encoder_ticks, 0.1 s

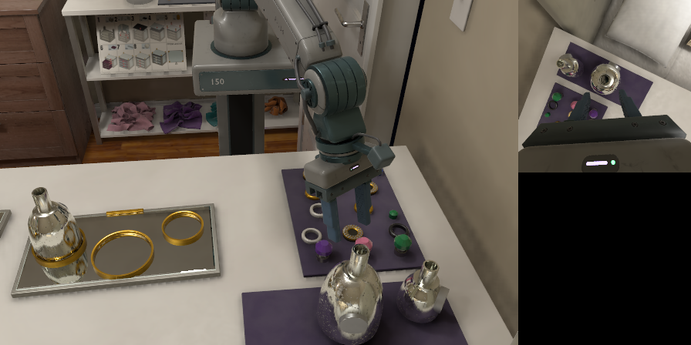R joints 3 57 25 59 -18 52 -14, 776 135 220, 25 15 -96, 52 -85 0, 52. Torso joints 600. Base. Camera 1304 -46 769, -77 6 -63, 7 100 0
2081,2695,2333,2717,1841,2640,1894,52,600,0,0,2048

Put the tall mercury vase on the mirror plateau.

2078,2703,2332,2705,1841,2643,1893,52,600,0,0,2048
